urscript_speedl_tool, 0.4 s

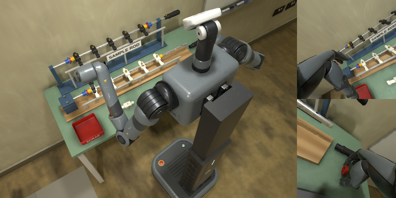R 348 1373 1266, 0 100 0, -32 0 95, 21, tips 16 21 123, 26 72 125, 6 44 68, -13 42 61. L -353 1018 741, 0 100 0, 61 0 -79, 96, tips 17 13 122, 29 -106 123, 6 -107 125, -18 -107 121. Base. Camera 1390, -4 85 53, 100 4 0

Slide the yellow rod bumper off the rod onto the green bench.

speedl(in_tool([0.043, -0.001, -0.127, 0.00, 0.00, 0.00]), a=5) # right
rq_move(186) # right
set_thumb([0.000, -0.006, 0.000]) # right
set_index([0.001, 0.009, 0.000]) # right
set_middle([0.000, -0.004, 0.013]) # right
set_ring([0.000, -0.003, 0.010]) # right
speedl(in_tool([0.000, 0.000, 0.000, 0.00, 0.00, 0.00]), a=5) # left
rq_move(0) # left
set_thumb([0.000, 0.000, 0.000]) # left
set_index([0.000, 0.000, 0.000]) # left
set_middle([0.000, 0.000, 0.000]) # left
set_ring([0.000, 0.000, 0.000]) # left
set_base([0.000, 0.000, 0.000])
